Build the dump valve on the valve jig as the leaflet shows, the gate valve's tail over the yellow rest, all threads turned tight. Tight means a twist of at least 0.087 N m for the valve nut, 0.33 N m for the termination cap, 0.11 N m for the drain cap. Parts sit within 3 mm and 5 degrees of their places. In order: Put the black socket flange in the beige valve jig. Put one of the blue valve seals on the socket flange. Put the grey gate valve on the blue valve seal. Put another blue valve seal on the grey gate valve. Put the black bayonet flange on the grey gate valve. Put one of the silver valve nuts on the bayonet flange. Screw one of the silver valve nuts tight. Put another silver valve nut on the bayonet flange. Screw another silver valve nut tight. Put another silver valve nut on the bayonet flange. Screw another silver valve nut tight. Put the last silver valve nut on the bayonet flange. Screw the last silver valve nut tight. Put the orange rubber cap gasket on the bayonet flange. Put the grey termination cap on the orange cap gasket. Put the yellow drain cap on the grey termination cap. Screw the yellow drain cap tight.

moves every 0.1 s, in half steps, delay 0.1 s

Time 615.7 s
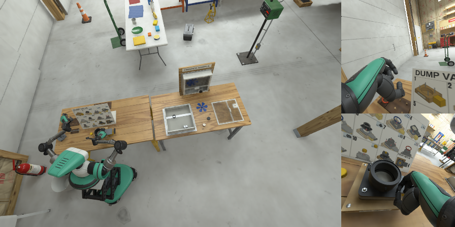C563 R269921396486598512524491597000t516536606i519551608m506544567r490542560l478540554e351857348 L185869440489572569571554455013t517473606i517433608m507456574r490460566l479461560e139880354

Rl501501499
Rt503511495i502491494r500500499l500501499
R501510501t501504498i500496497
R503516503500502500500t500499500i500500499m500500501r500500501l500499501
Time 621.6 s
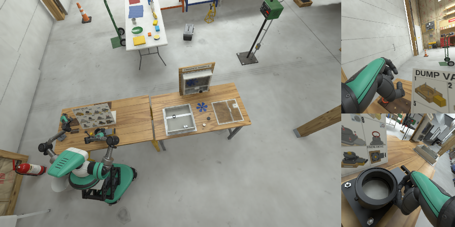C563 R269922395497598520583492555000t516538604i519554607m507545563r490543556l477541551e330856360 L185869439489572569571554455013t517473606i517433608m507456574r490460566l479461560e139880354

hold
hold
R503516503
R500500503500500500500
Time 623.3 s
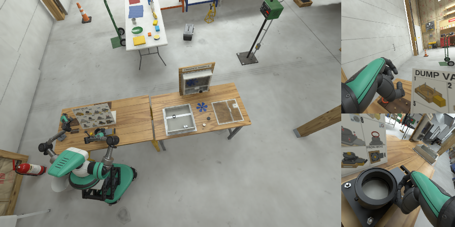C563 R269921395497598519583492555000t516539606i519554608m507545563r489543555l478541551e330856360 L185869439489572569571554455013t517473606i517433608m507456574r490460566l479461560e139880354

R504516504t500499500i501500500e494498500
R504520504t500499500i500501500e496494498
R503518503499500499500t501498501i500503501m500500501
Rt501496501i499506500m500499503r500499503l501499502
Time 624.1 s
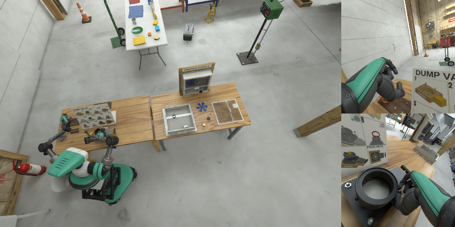C563 R268922395497598520583492555006t518533604i518563607m507543570r490540562l478539557e329855360 L184869439489572569571554455013t517473606i517433608m507456574r490460566l479461560e139880354

Rl501500502
Rr500500502
Ri500499500
hold
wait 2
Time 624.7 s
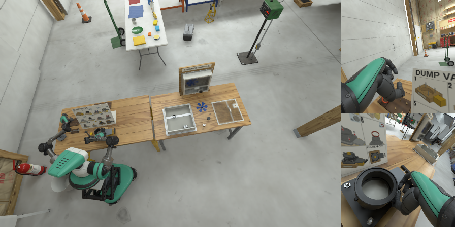C563 R269922395496598520583492555006t518532604i518562607m507543574r490540566l479539559e330855360 L185869439489572569571554455013t517473606i517433608m507456574r490460566l479461560e139880354

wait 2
R504514504497490500500
R504514504496480501500t500501501i500497499r500500499
R506512503494464503500t500505500i501494498m500500497r500500497l500500498
R506510503491454505500t500507499i501492497l501500497
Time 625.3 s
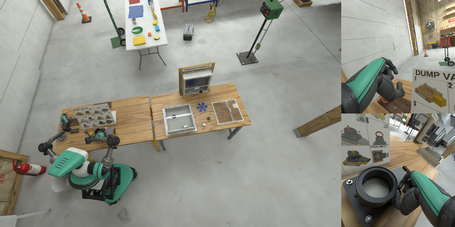C563 R269922395494598518578494563005t518533604i518562607m507543574r490540566l479539559e332855359 L184869439489572569571554455013t517473606i517433608m507456574r490460566l479461560e139880354

R504508502493458507500m500500497r500500497
R504508502496470504500i500497499m500500497r500500497l501501497
R504506502499484501500t499496503i499506503m499500503r500500503l500500503
Rt499495503m499500504
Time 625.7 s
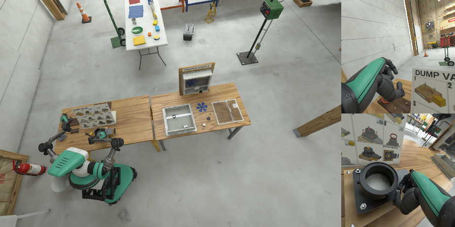C563 R269922395487599511559499581000t518536604i519556605m507544570r490540562l479539556e342857355 L185869439489572569571554455013t517473606i517433608m507456574r490460566l479461560e139880354

R500500500500502500500
hold
Rt500500501
hold
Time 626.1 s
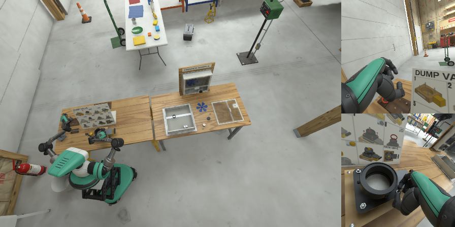C563 R269922395487598511559499581005t518533606i518562608m506543574r490540566l478539560e343857354 L185869439489572569571554455013t517473606i517433608m507456574r490460566l479461560e139880354

hold
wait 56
R499504501503486497500
R499504501507470496500
R499502499509464495500
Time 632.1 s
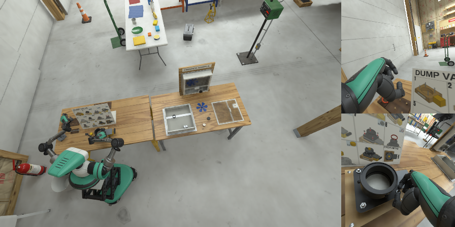C563 R269922395487598512554497584005t518533606i518562608m506543574r490540566l478539560e344857353 L185869439489572569571554455013t517473606i517433608m507456574r490460566l479461560e139880354

R499502499509466495500
R500502500506478497500i500499500
R501502501503490500500
hold
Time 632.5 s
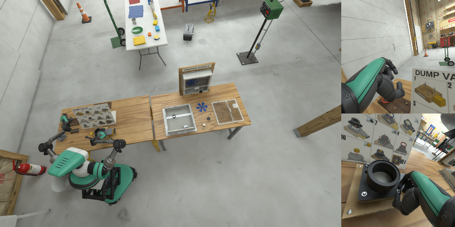C563 R269922395487598514537492593005t518533606i518562608m506543574r490540566l478539560e348858351 L185869439489572569571554455013t517473606i517433608m507456574r490460566l479461560e139880354

hold
Rt500502501i500497500
R500502503t500504501i500495500
R500502503503502500500i500495500
Ri500494500
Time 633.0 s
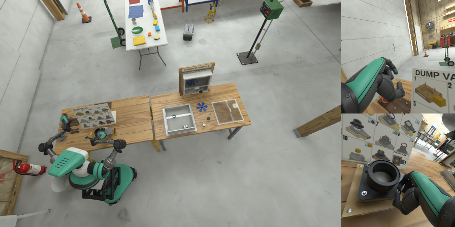C563 R269922395487598514536492593001t518535606i519558608m506543574r490540566l478539560e348858351 L185869439489572569571554455013t517473606i517433608m507456574r490460566l479461560e139880354

R500502500500500500500t500502500i501494499
Rt500497500
R500504500t500505497i501493496m500500498r500500499l501500499
Rt501510494i502490493m500500497r500500497l501500497
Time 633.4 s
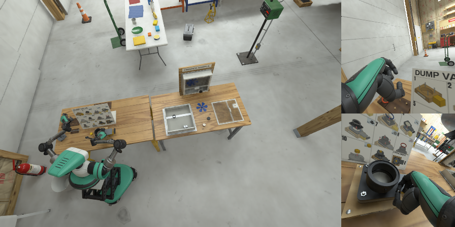C563 R269921395487598514537491593000t518535606i519554608m506544574r490540566l478539560e348858351 L185869440489572569571554455013t517473606i517433608m507456574r490460566l479461560e139880354

Rt501510496i502491495m500500497
Rt501510496i502491495m500500497r500500497
Rt501510495i502491495m500500497r500500497l500500497
Rt501511494m500500497r500500497
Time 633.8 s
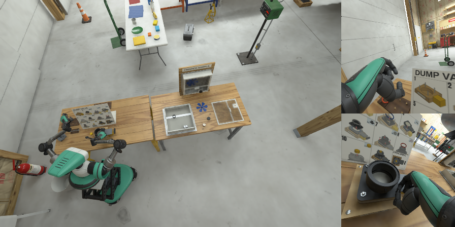C563 R269921395487598514536491593000t517536606i519553607m506544571r490540563l479539557e349858351 L185869439489572569571554455013t517473606i517433608m507456574r490460566l479461560e139880354

R499504499500502500500i502490494m500500497r500500497
R497504497500514500500t502512493m500500497r500501498l500501498e481490509
R497504497500526500500i503489493m500500497r500501498
R494504497499532499500
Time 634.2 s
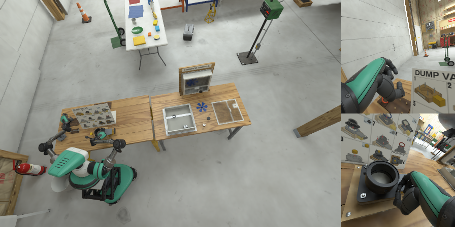C563 R269921395488598516542491590000t517536606i519553608m506544567r490540560l479540554e347857352 L185869439489572569571554455013t517473606i517433608m507456574r490460566l479461560e139880354

R497504497499532499500t502514492i502487492m500501498r500501498l500501499
R497504497500520500500
hold
Rt503515491i502486491m500500499r499501499l500501499
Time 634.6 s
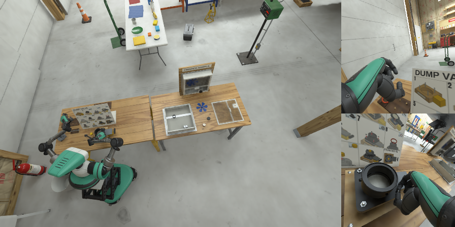C563 R269921395491598518558491581000t517536606i520554608m506545565r490541558l478541553e341856355 L185869440489572569571554455013t517473606i517433608m507456574r490460566l479461560e139880354

hold
R496506498499502499500
R496506498497512500500
R494508497499522501500t504516490i503485490m500500499r500501499l500500499
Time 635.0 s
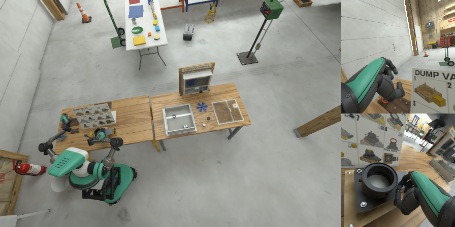C563 R269921395491598517559491580000t516536606i520554608m506545564r490542557l478542552e340856355 L185869439489572569571554455013t517473606i517433608m507456574r490460566l479461560e139880354

R494508497499528501500
R494508497499526499500e467496515
R496508496499518499500
hold
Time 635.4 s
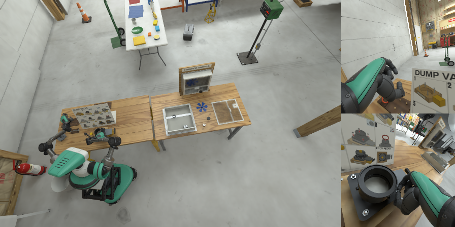C563 R269921395494598519572491568000t516536606i519554608m506545563r490543556l478542551e335856358 L185869440489572569571554455013t517473606i517433608m507456574r490460566l479461560e139880354

hold
R494508497499508501500
R494510497497518500500
R494510497499522499500e469490508
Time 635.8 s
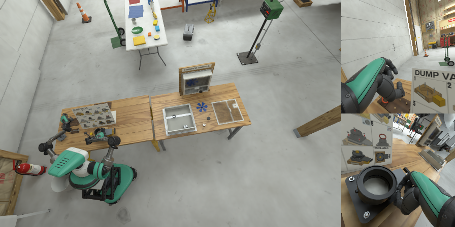C563 R269921395495598519576492564000t516536606i519554608m506545563r490543556l478542551e333856359 L185869439489572569571554455013t517473606i517433608m507456574r490460566l479461560e139880354

R494510497499522499500e466478502
Re476484501
R494508497
R494508497499500501500
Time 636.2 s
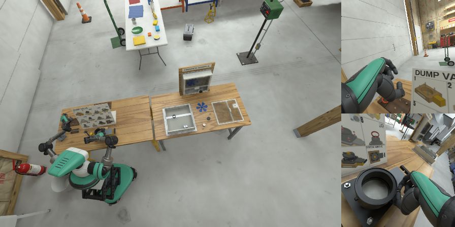C563 R269921395498598519584491554000t516536606i519555607m506545563r490543556l478542551e328852359 L185869439489572569571554455013t517473606i517433608m507456574r490460566l479461560e139880354

hold
R499500501500500500500
hold
hold
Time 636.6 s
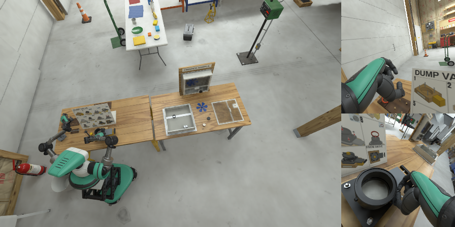C563 R269921395497598519584492554000t516536606i519554608m506545563r490543556l478542551e328853359 L185869440489572569571554455013t517473606i517433608m507456574r490460566l479461560e139880354

hold
R500500500
hold
hold
hold
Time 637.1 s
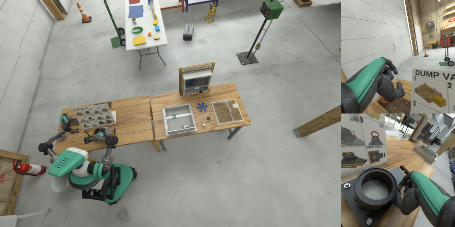C563 R269921395498598519584492554000t516536606i519554608m506545563r490543556l478542551e329852359 L185869439489572569571554455013t517473606i517433608m507456574r490460566l479461560e139880354

Ri503485491r500500499
R497504500t502508495i501493496
R496508498t500499500i500499500r500500501
R494510497i500501500r500500501
Rt500498500i500502500
R497508497497500500500t500497500i500502500
Rt500493501i499506500m500499504r500499502l501499503
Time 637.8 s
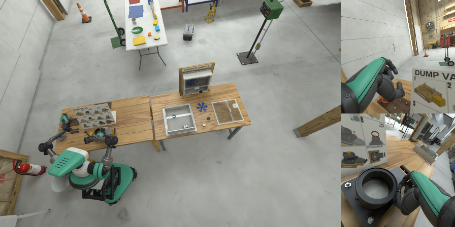C563 R268922395497598519584492554000t516536605i519557608m507545563r490543557l477542551e328853359 L185869440489572569571554455013t517473606i517433608m507456574r490460566l479461560e139880354

R500506497t501494503m500500506r500499505l501498505
Rt501497502m500500506r500498506l501498506
Rt501500501m500500506r500499505l501499505
Rt501501501m500499505r500499504l501499504
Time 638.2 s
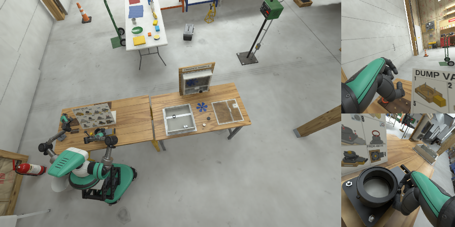C563 R268922394497598518584492554008t517530606i518563608m507544568r490541561l478540555e328853359 L185869439489572569571554455013t517473606i517433608m507456574r490460566l479461560e139880354

Rm500499504
hold
Rr500500501
hold
hold
Rm500500501
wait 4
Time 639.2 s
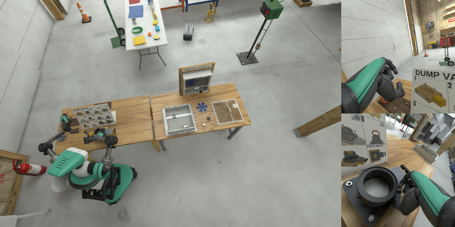C563 R268922394497598518584492554007t517532606i518563608m507543574r490540566l478539559e328853359 L185869439489572569571554455013t517473606i517433608m507456574r490460566l479461560e139880354

hold
hold
R503504503
R503500503
R503498503
R501496501
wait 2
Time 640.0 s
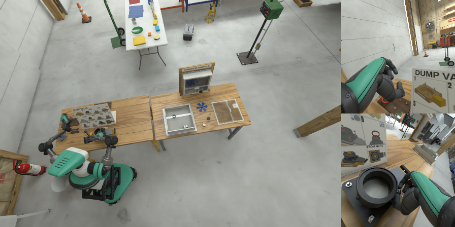C563 R268921394497598518584492554007t518531607i518563608m507543574r490540566l478539559e328853359 L185869440489572569571554455013t517473606i517433608m507456574r490460566l479461560e139880354

hold
R501498499500484500500
R503498500501464501500
R504500502503440500500e562496472
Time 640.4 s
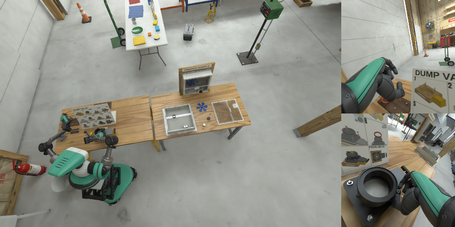C563 R268921394496598518579492560007t518531607i518563608m507543574r490540566l479539559e329853359 L184869440489572569571554455013t517473606i517433608m507456574r490460566l479461560e139880354

R506500503503424500500
R504498502501430501500
R503498503501450501500
R501500501501472501500
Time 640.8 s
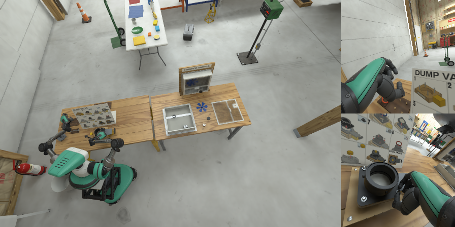C563 R268921395488598515543492590007t518531607i518563608m507543574r490540566l479539559e343854352 L185869440489572569571554455013t517473606i517433608m507456574r490460566l479461560e139880354

R500500500
hold
hold
R500500500499486499500t500503500i501497500e513498490
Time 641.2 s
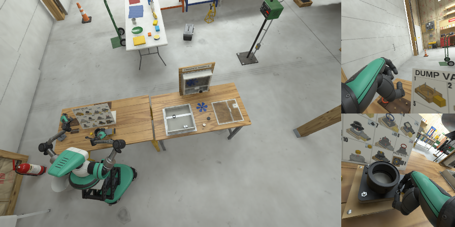C563 R268921395486598515536491593007t518531607i518563608m507543574r490540566l479539559e348855350 L185869440489572569571554455013t517473606i517433608m507456574r490460566l479461560e139880354

R501502501499474499500t500505500i501495500
R503500500500478500500i501495500
Ri500495500
R500500500t500497500i500495500
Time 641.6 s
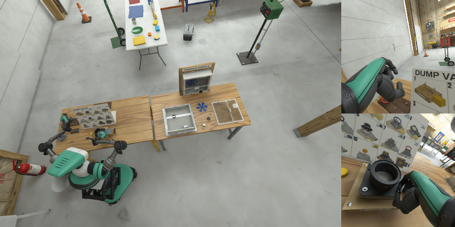C563 R269921395485598512523492597001t518535607i519558608m507543574r490540566l479539559e351856348 L185869439489572569571554455013t517473606i517433608m507456574r490460566l479461560e139879353

Ri501495500
Rt500502497i501496497m499500499r500500499
Rm500500498r500500498l500501498
Rt500505498i500496497m500500497
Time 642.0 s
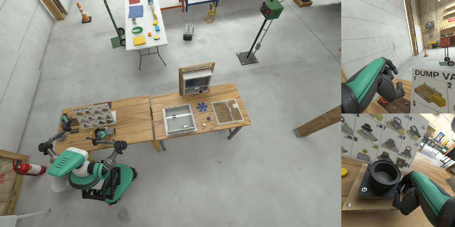C563 R269921395485598512523492597001t518533606i519555608m506543574r490540566l479539559e352856347 L185869440489572569571554455013t517473606i517433608m507456574r490460566l479461560e139879353

Rr500500498
Rt501504499i501494498m500500498r500500498l501500498
Rt500505498i501493497m500500498r500501498
R500500500500502500500t501506498r500501498
R499500499500514500500t501506497i502492496m500500498l500501499
R500502497500526500500
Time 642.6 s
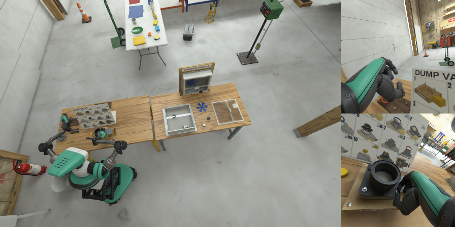C563 R269921395485598512524492597000t517534606i519556608m507543570r490541562l479539556e352856347 L185869440489572569571554455013t517473606i517433608m507456574r490460566l479461560e139879353

R499502499500534500500t501508496i502491495m500501498r499500499l500501499
R497502497499536499500e458484523
R497502497499536499500
R497502497500534500500t502509495i501490493m500500499r500500498l500500499
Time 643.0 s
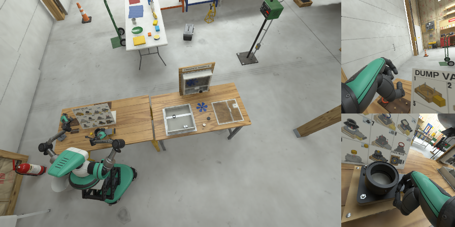C563 R269921395488598515544492589000t517535606i520556608m507544568r490541561l479541555e345854351 L185869440489572569571554455013t517473606i517433608m507456574r490460566l479461560e139880354

R497502497500534500500
R497502497500534500500t502511495i502488493m500500498r500501498l500500499
R497502497500534500500
R497502497500536500500t501512494i503487492r500501499l501500499e459498517
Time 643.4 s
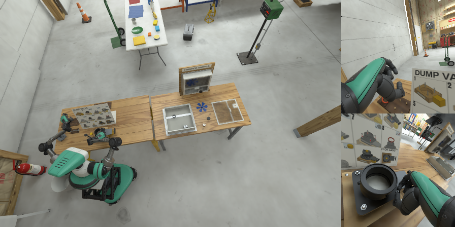C563 R269921395493598518567492574000t518535606i518556608m507544566r490542559l478541554e336853356 L185869440489572569571554455013t517473606i517433608m507456574r490460566l479461560e139880354

R497502497499536499500
R497502497499532499500t501513493i503486491m500500499r500500499
R497502497500520500500
R499502499500508500500t501514492i503485490m500500499r500501499l500501499
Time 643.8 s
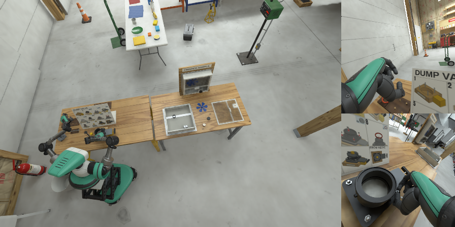C563 R269921395497598519581491558000t518535606i518556608m507544566r490542559l479541553e330853359 L185869440489572569571554455013t517473606i517433608m507456574r490460566l479461560e139880354

hold
Rt501515491i503484489m500501499r500501498l500501499
Rt500512494i502487492m500500499r500500499
Rt500504498i500495498
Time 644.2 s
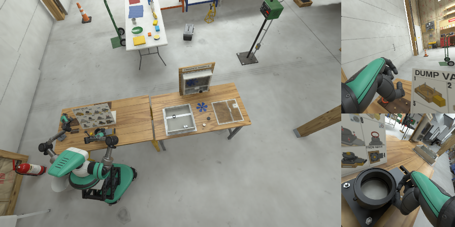C563 R269921395498598519583491555000t519535606i519556608m507544565r490543557l478542552e329853359 L185869440489572569571554455013t517473606i517433608m507456574r490460566l479461560e139880354

Rt500499500i500501500m500499501r500500501l500499501
Rt500498500
Rt500497501i500502500m500500501r500500501
Rt500497500i500503500
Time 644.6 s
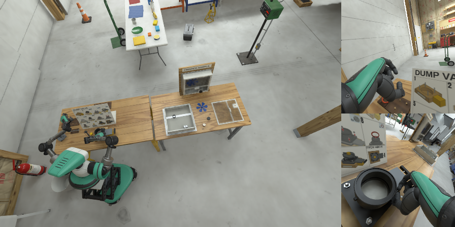C563 R269921395498598519583491555001t518535606i519557608m507544565r490543558l478541553e329853359 L185869440489572569571554455013t517473606i517433608m507456574r490460566l479461560e139880354

Rt500496500i500505500
R500498500t500498500i500505500m500500501r500500501
Rt500499500m500500503r500499502l501500502
Ri499501500m500499504r500499504l501499503
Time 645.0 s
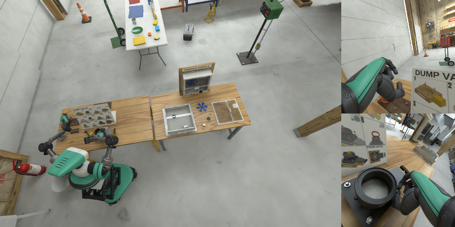C563 R269921395498598519583491555007t518531606i519562608m507544565r490542558l478541553e329853359 L185869440489572569571554455013t517473606i517433608m507456574r490460566l479461560e139880354

Rm500500506r500499504l501499504
Rt499500500m500500505r500499505l500499504
Rm500500504r500499503l500499503
Rm499500503l500500502
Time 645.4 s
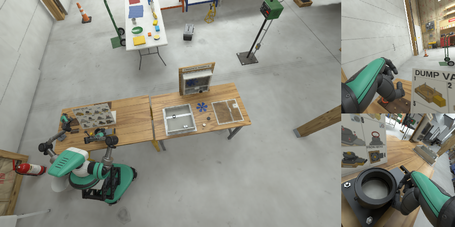C563 R269921395498598519583491555008t518531606i518563608m507544571r490541563l479540557e329853359 L185869440489572569571554455013t517473606i517433608m507456574r490460566l479461560e139880354

Rr500500501
Rr500500501
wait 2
R500500500500480500500
R501500501500454500500e543492478
